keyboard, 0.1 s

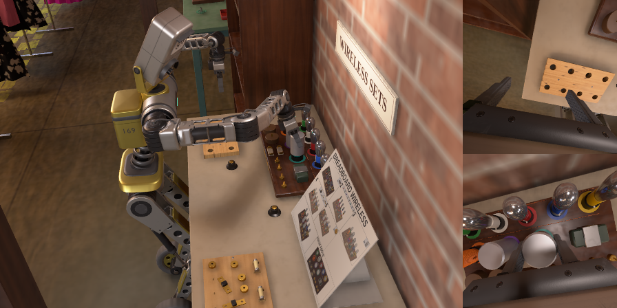R 183 1102 1624, 34 94 2, 9 -1 -100, 54. L -127 1024 2002, 0 100 0, 9 0 -100, 110. Base. Camera 1216, -4 58 82, 100 7 0

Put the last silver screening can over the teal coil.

R> f1 x10
